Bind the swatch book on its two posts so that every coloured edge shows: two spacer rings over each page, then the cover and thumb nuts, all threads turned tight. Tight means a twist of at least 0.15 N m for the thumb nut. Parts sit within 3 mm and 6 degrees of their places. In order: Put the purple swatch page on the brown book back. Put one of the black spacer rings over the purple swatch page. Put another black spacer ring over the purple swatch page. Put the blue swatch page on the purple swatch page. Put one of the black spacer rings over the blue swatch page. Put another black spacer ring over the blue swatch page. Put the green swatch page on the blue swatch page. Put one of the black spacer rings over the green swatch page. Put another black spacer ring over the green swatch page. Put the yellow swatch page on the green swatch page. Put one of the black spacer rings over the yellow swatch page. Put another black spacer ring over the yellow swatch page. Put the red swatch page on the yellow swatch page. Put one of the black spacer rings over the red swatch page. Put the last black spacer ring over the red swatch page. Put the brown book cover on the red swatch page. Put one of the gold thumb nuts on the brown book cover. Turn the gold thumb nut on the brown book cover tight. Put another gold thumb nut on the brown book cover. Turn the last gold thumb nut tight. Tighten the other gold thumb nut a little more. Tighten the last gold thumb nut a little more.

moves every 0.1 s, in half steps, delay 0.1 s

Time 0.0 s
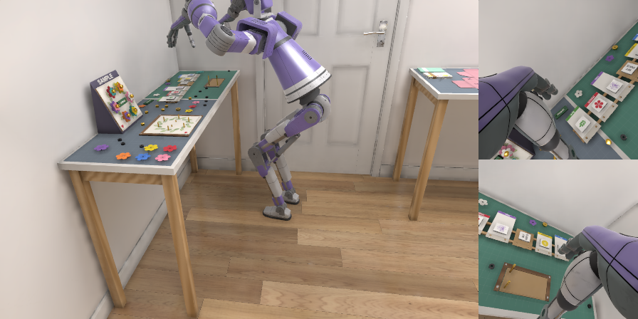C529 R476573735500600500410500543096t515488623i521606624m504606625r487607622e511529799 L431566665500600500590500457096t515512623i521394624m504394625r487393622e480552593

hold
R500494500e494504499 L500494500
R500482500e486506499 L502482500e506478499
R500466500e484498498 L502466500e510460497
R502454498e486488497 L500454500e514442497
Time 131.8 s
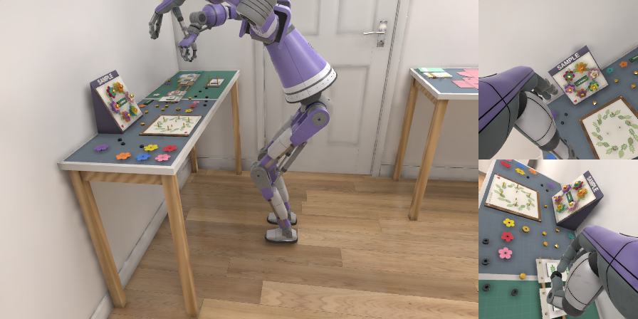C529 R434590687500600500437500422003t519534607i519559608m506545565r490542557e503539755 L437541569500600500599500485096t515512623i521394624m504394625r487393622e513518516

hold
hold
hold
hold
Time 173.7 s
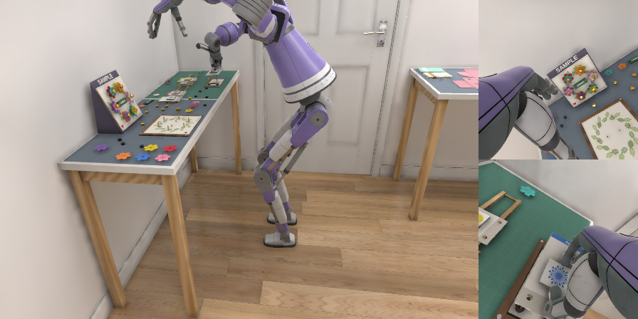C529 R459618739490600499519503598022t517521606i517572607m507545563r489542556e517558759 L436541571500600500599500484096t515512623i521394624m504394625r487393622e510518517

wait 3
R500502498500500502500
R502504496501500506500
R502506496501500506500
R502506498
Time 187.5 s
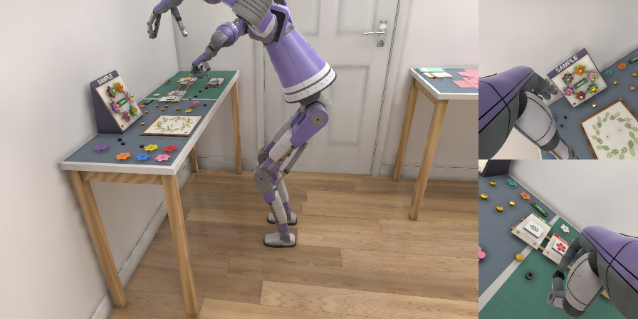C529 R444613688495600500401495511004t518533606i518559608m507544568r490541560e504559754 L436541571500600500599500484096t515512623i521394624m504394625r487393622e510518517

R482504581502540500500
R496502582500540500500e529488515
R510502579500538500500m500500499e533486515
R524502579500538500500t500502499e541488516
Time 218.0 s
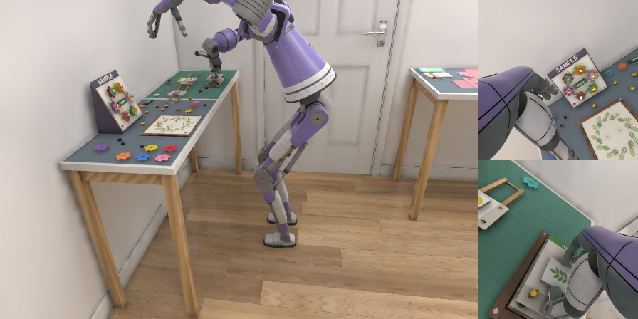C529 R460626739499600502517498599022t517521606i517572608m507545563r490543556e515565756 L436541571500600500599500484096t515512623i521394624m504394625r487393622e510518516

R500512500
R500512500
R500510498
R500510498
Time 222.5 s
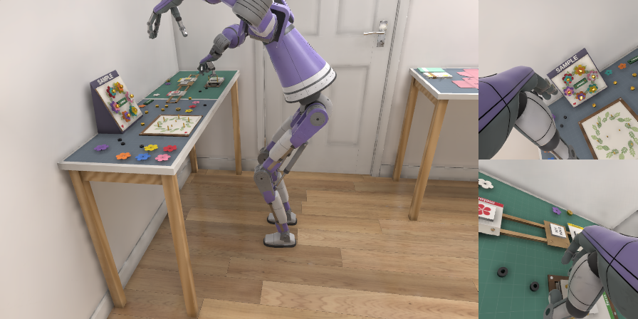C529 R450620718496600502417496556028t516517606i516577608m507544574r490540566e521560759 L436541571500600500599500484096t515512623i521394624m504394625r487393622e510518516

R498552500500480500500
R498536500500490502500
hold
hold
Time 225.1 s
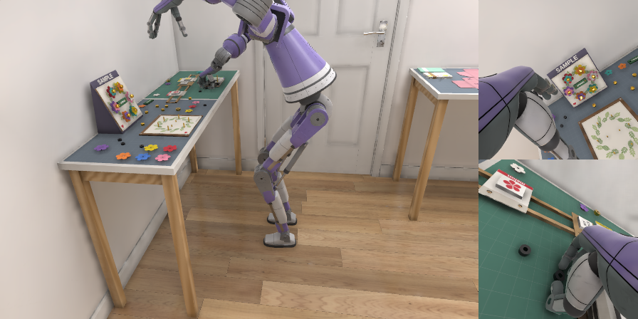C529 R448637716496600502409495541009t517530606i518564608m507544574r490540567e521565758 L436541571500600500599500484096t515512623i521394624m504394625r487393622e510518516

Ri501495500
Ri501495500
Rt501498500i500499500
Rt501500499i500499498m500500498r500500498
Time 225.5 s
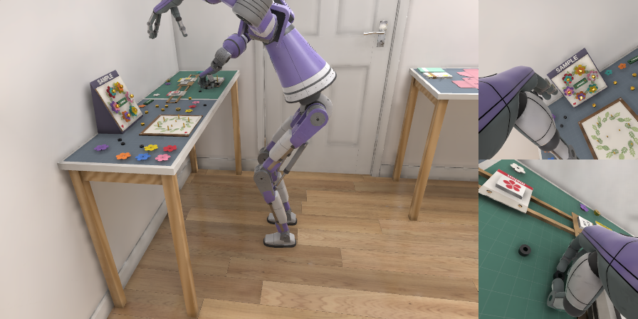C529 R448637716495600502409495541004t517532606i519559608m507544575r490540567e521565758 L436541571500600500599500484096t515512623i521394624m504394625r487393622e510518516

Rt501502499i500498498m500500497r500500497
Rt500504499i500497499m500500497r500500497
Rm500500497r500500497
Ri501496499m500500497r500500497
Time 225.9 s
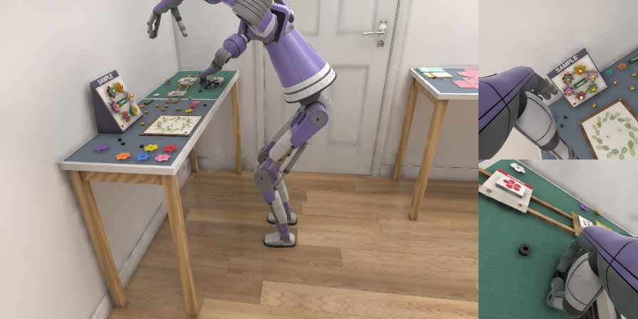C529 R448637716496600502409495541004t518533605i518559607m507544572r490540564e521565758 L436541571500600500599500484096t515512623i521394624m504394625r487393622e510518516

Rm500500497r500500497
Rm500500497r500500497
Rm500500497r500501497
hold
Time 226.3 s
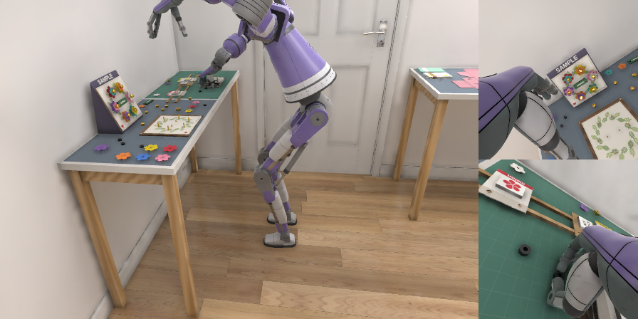C529 R448637716495600502409495541003t518533606i519559608m507544568r490540560e521565758 L436541571500600500599500484096t515512623i521394624m504394625r487393622e510518516

R500498500t500502499m500501497
R500496500r500501499
R500492500
R500488500
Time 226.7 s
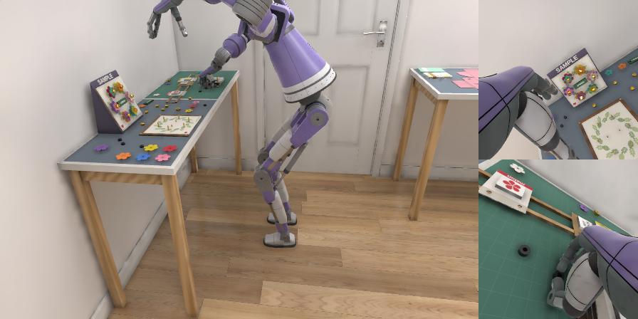C529 R448636716496600502409495541003t518533606i519559608m507545564r490542558e521565758 L436541571500600500599500484096t515512623i521394624m504394625r487393622e510518516

R500482500
R500478500
R500454502500512500500
R500428502500524500500
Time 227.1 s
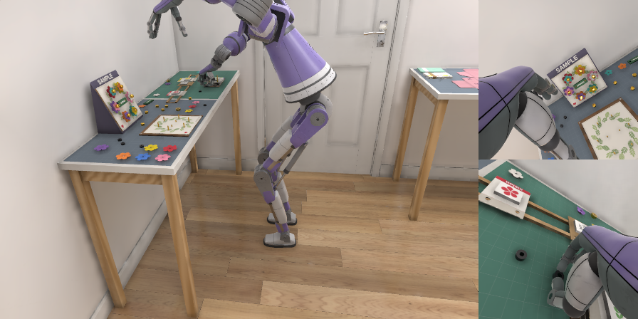C529 R448632716496600502409495542003t518533606i519559608m507545564r490542557e522563759 L436541571500600500599500484096t515512623i521394624m504394625r487393622e510518516

R501410508500532500500
R506412519500536498500e486472503
R513440546500538498500
R521480571500536498500
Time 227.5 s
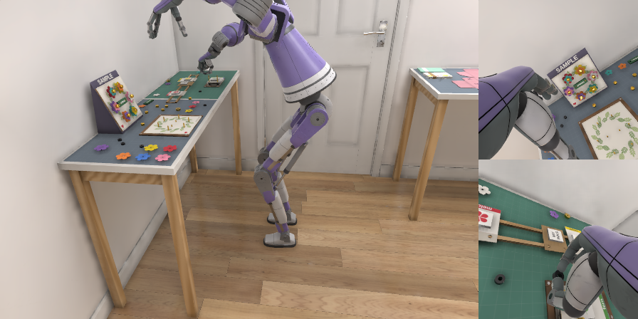C529 R449614719496600502422495562003t518533606i519559608m507545564r490542557e520559759 L436541570500600500599500484096t515512623i521394624m504394625r487393622e510518516

R521514567500526500500
R515530546502514500500
R508526521502506500500
hold
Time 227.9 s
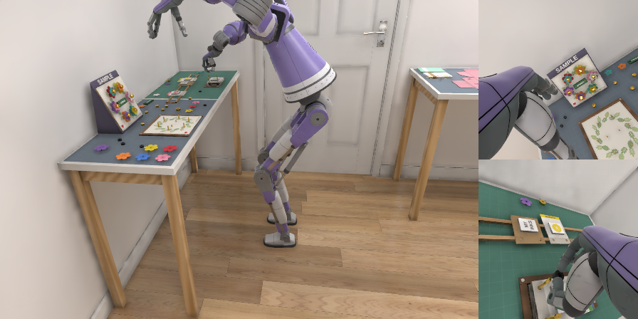C529 R453616730497600503433495574003t518533606i519559608m507545564r490542557e526556761 L436541571500600500599500484096t515512623i521394624m504394625r487393622e510518516

R500502502
hold
hold
R498504496
R497506494500500498500
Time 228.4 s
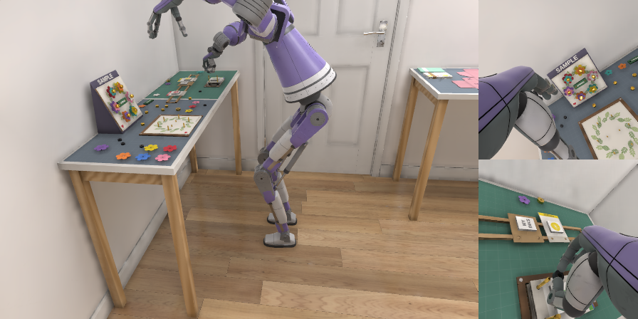C529 R453618731496600504434495575003t518533606i519559608m507545564r490542557e526556761 L436541571500600500599500484096t515512623i521394624m504394625r487393622e510518516

R497508492
R497508492502500498500
R497508494
R496506498
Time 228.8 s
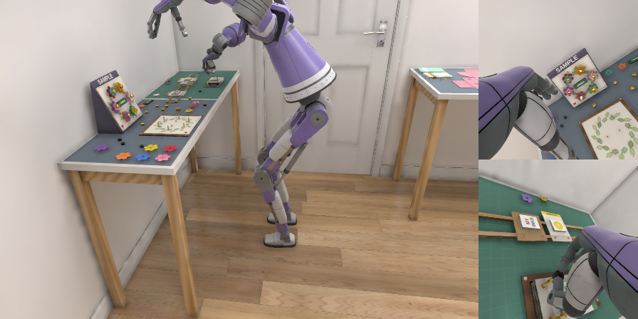C529 R452619730498600504434495575003t518533606i519559608m507545564r490542557e524558760 L436541571500600500599500484096t515512623i521394624m504394625r487393622e510518516

R498506502
R500506504
R499506506
R500504504
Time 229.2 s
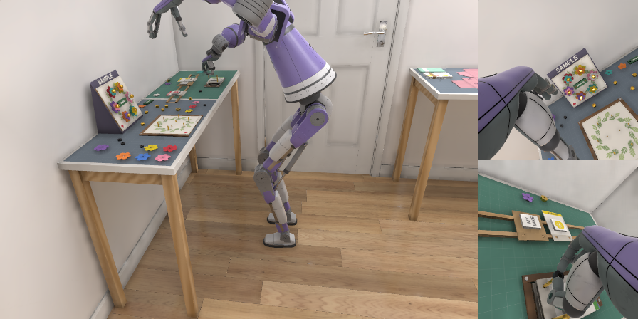C529 R452621730498600505434495575003t518533606i519559608m507545564r490542557e523558760 L436541571500600500599500484096t515512623i521394624m504394625r487393622e510518516

R502504502
R502506502t499502499i500495497
R500508500
R500510498
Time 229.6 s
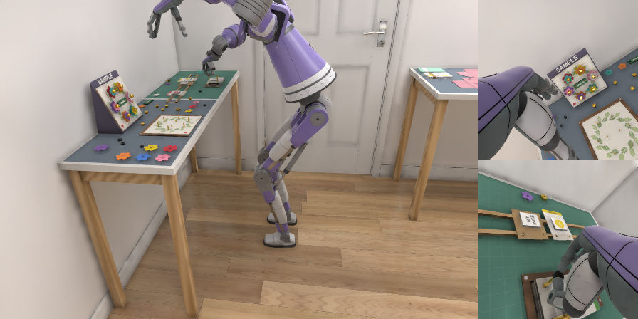C529 R452622731498600505434495575003t518533606i518559608m507545564r490542557e524558760 L436541571500600500599500484096t515512623i521394624m504394625r487393622e510518516

R500510498
R500510498
R500512500
R500512500
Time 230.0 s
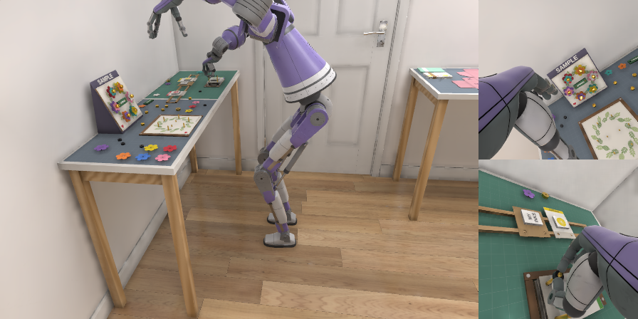C529 R452624730498600505434495575003t517533606i518559608m507545564r490542557e524559760 L436541571500600500599500484096t515512623i521394624m504394625r487393622e510518516

R500512500498500502500
R500512500
R500512500
R500512500
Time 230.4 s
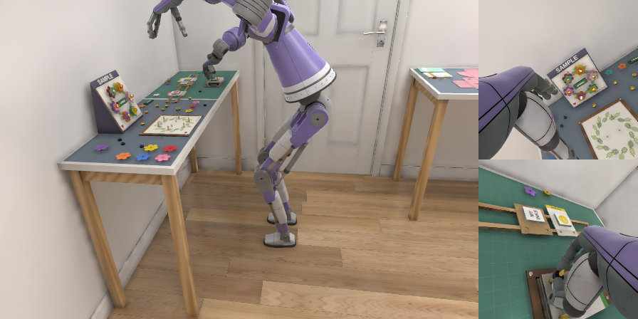C529 R452626730497600504434495575003t517533606i518559608m507545564r490542557e524560760 L436541571500600500599500484096t515512623i521394624m504394625r487393622e510518516

R500512500
R500512500
R500512500
R500512500
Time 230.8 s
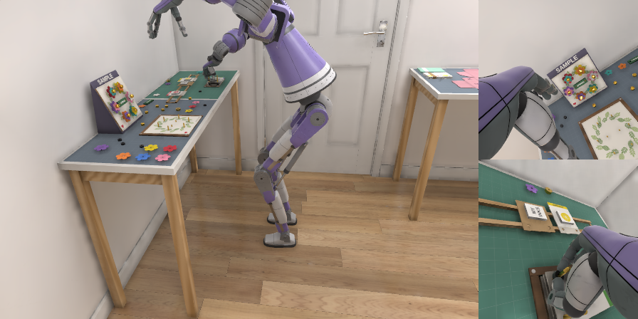C529 R452629730497600504434495575003t517533606i518559608m507545564r490542557e523561759 L436541571500600500599500484096t515512623i521394624m504394625r487393622e510518516

R500512500
R500512500
hold
R500500500
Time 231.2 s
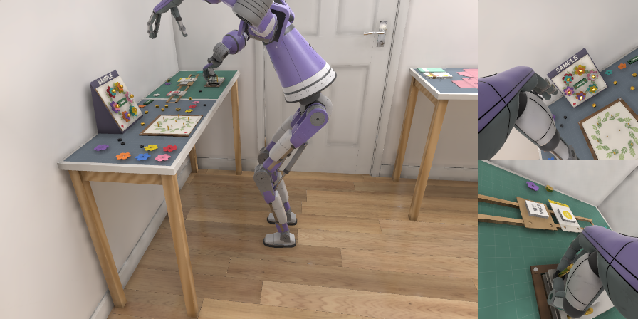C529 R452631730497600504434495575003t517533606i518559607m507545564r490542557e523562759 L436541571500600500599500484096t515512623i521394624m504394625r487393622e510518516

hold
R500500500
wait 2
R500500500
Rt500501500i501496499
Ri500499500
Rt500499500i500501500
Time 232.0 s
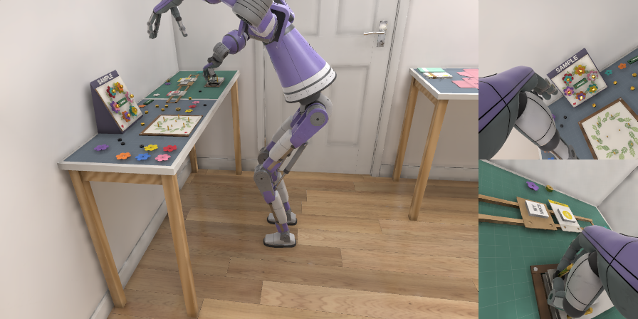C529 R452631730497600504434495575003t517533606i518559608m507545564r490542557e523562759 L436541571500600500599500484096t515512623i521394624m504394625r487393622e510518516

R500500500t500498500i500502500
Rt500498500
Rt500497500i500502500
Rt500495501i499505500m500499502r500499502
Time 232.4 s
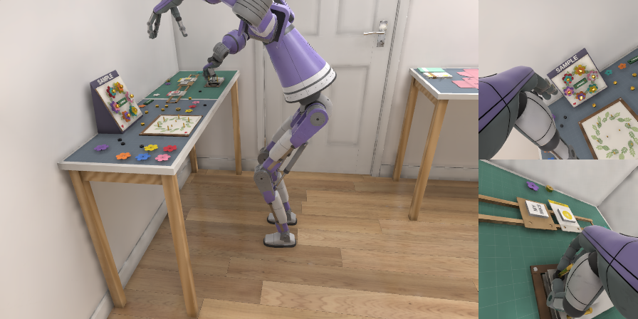C529 R452631730497600504434495575006t517532606i518561608m507545564r490542557e523562759 L436541571500600500599500484096t515512623i521394624m504394625r487393622e510518516

Rt500496500m500499505r500499505
Rt500497500m500500506r500499506
Rm499500506r500499505
Rm499500505r500499504
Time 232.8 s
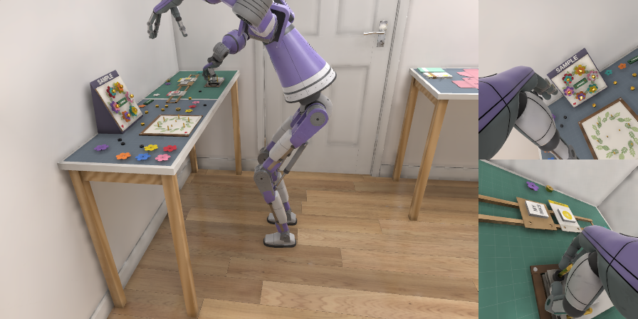C529 R452631730497600504434495575013t517527606i517566608m507544570r490541563e523562759 L436541571500600500599500484096t515512623i521394624m504394625r487393622e510518516

hold
R500494500m500500502
R500470500
R498444496500498502500t500501501
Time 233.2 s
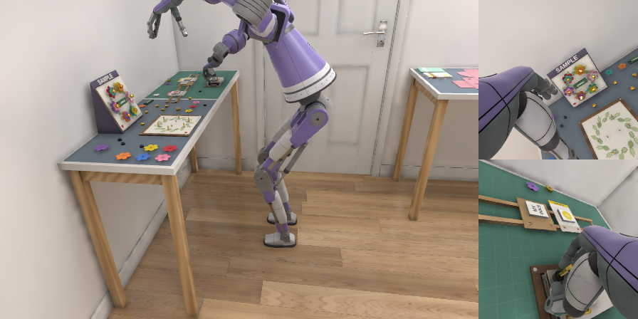C529 R452630730497600504434495575013t517527606i517566608m506544573r490540566e523562759 L436541571500600500599500484096t515512623i521394624m504394625r487393622e510518516

R492426481500494502500t500501500
R484424460500488500500
R471448429500482498500
R461478408500478498500e424524474
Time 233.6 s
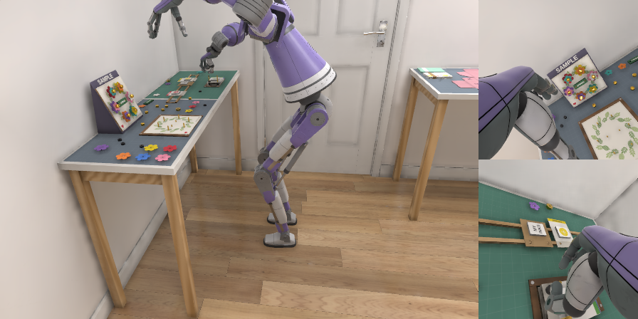C529 R450615725496600504429495570012t517528606i517566608m506544574r490540566e522559760 L436541571500600500599500484096t515512623i521394624m504394625r487393622e510518516

R457498393500476500500e413532463
R461506393500476500500e416534455
R469510392500476500500e423536450
R477510387500476500500e425536444
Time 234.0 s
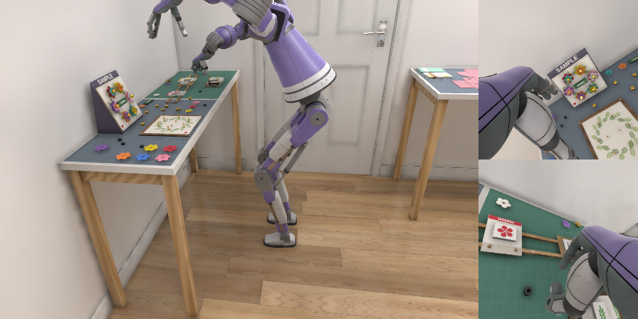C529 R442615703496600503418495557012t517528606i517566608m506544574r490540566e506565753 L436541571500600500599500484096t515512623i521394624m504394625r487393622e510517516

R490510386500476500500e431532443
R503512388498476500500e440530442
R515510389498476502500e448530440
R527510392500478500500e452530437
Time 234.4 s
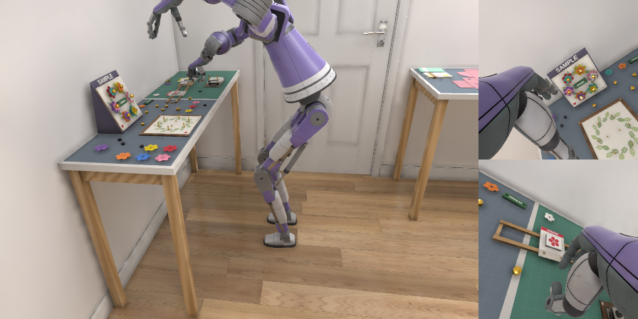C529 R440617682496600502410495544012t517528606i517566608m506544574r490540566e491572740 L436541571500600500599500484096t515512623i521394624m504394625r487393622e510518516

R537514391500476500500e457530431
R541518398500476500500e465532432
R540530404498476500500e474534435
R537542415498480500500e484534440
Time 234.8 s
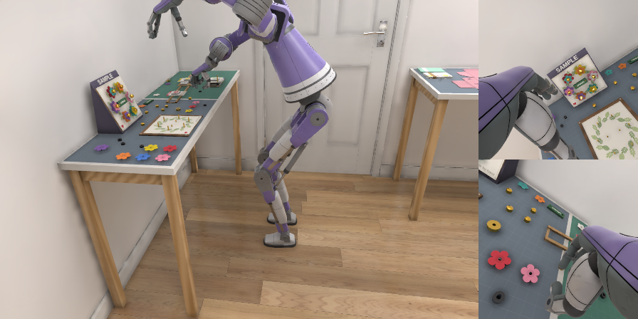C529 R448620656495600502404495526012t517528606i517566608m506544574r490540566e482578726 L436541571500600500599500484096t515512623i521394624m504394625r487393622e510518516

R524552442500486500500
R513550469500492500500
R505530488
hold
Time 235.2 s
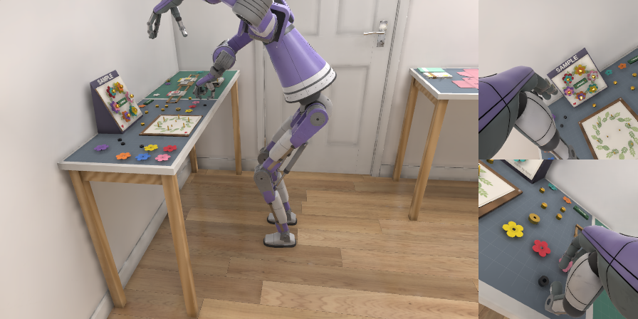C529 R452629646495600501402495517012t517528606i517566608m506544574r490540566e480585717 L436541570500600500599500484096t515512623i521394624m504394625r487393622e510518516

R500500500
hold
R500502500
R499508494
R499516490
R499522490
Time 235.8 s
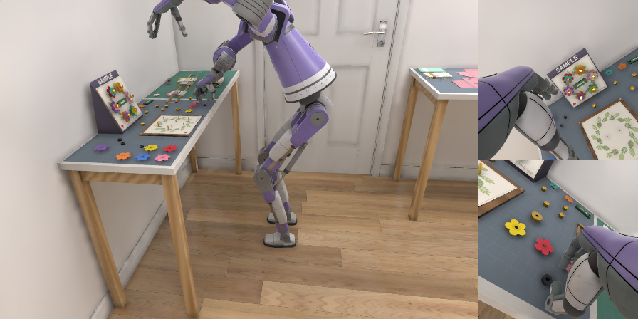C529 R452631645495600501402495517012t517528606i517566608m506544574r490540566e481586716 L436541571500600500599500484096t515512623i521394624m504394625r487393622e510518516

R499524494
R500520496
R500516498
R500510500
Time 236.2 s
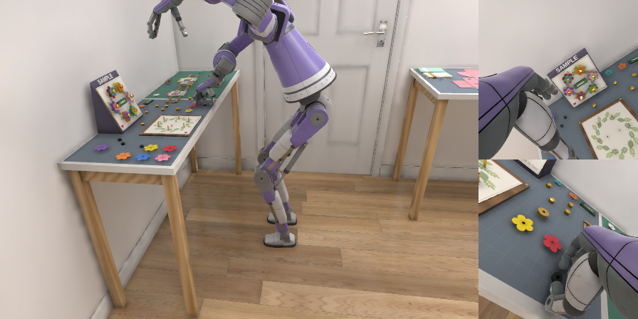C529 R452636644495600501402495517012t517528606i517566608m506544574r490540566e482588714 L436541571500600500599500484096t515512623i521394624m504394625r487393622e510518516

hold
hold
Rt500503501i501496500
Rt500504501i501495500
Ri501495500
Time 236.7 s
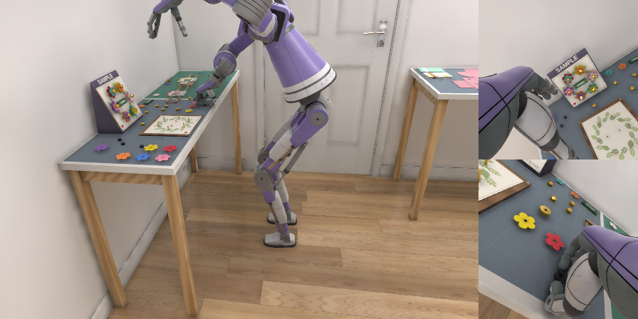C529 R452637643495600501402495517012t518528606i517566608m506544574r490540566e482589714 L436541571500600500599500484096t515512623i521394624m504394625r487393622e510518516

Rt500503500i500495500
Ri500495500
Rt500502500i500495500
Rt500499500i500499499
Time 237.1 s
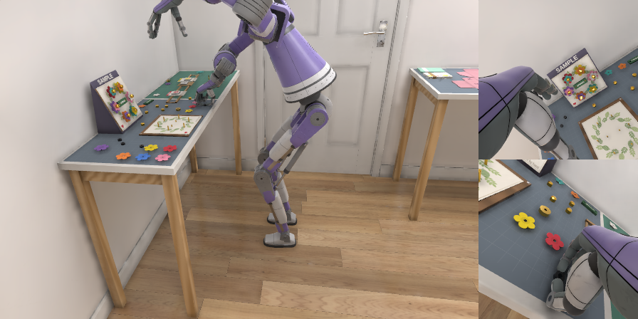C529 R452637643495600501402495517005t517532606i518560608m506544574r490540566e482589714 L436541571500600500599500484096t515512623i521394624m504394625r487393622e510518516

Rt500502499i500497498m500500498r500501498
Ri501497498m500500497r500500497
Rt501504498i501496498m500500497r500500497
R500500500m500500497r500500497
